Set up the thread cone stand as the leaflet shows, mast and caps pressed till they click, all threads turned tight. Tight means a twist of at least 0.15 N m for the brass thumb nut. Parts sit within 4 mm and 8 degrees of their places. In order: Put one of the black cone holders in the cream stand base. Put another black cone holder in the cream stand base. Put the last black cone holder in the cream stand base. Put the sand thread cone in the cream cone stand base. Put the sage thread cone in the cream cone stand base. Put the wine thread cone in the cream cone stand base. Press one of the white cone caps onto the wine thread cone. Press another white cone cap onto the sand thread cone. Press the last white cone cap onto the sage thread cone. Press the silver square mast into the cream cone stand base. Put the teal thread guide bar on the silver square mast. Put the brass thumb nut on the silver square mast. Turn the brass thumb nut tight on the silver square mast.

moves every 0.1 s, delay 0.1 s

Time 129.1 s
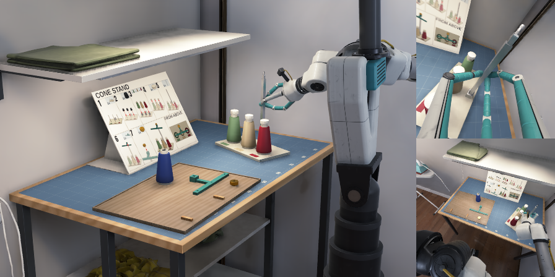C517 R552646842442547566576503565005t500488699i505506698m499506698e680600772

Ri455471469
R502511500
hold
Rt500541479
hold
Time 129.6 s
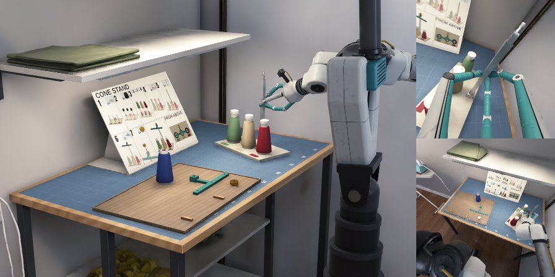C517 R552646842442547566576503565005t500488699i506506698m500506698e680600772

R502506499
R502503500e501502499
R502499500e501501499
R502497499e501500499
R501497499
